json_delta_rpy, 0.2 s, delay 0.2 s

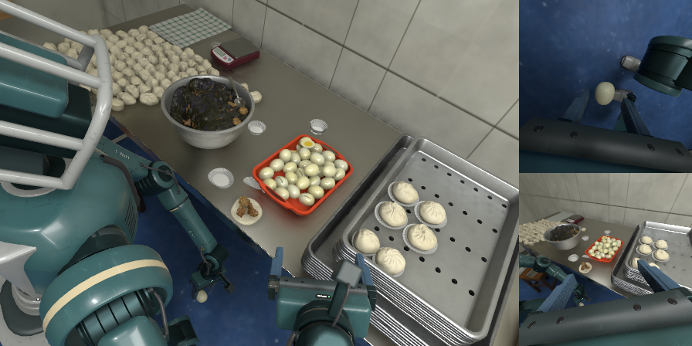R 330 -348 1183, 65 61 -45, 74 -66 17, 110. L 285 -63 480, -23 -2 -97, -97 -4 23, 57. Base. Camera 74 -453 1651, 44 47 -76, 82 -57 12

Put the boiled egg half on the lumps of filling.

{"left": {"position": {"x": 0.0, "y": -0.1, "z": -8.4}, "rotation": {"roll": -1.0, "pitch": 0.5, "yaw": -0.2}}}
